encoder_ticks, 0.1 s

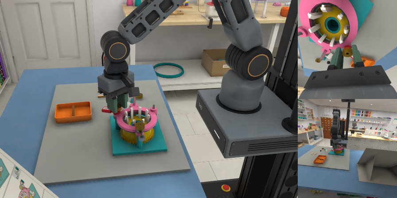R joints -9 24 106 0 51 -116, 495 67 111, 0 -1 -100, 82 57 -1, 27. Torso joints 510. Base. Camera 529 799 573, -15 -84 -52, -99 16 3
1948,2317,3255,2044,2623,732,27,510,0,0,2048

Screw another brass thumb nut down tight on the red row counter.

1947,2318,3255,2044,2622,755,0,510,0,0,2048
